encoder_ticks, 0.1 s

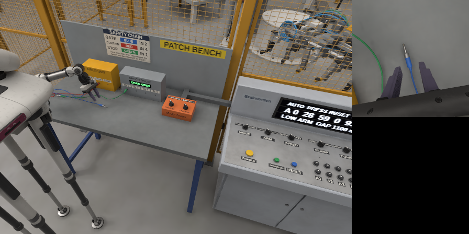R joints -61 85 78 123 -107 -83 36, 627 -86 978, -6 -41 -91, -99 15 0, 34. Torso joints 642. Base. Camera -384 -934 1994, 69 18 -70, 29 -96 4
1353,3017,2933,3449,829,1104,2456,34,642,0,0,2048

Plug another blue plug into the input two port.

1353,3017,2933,3449,829,1104,2456,34,642,0,0,2048
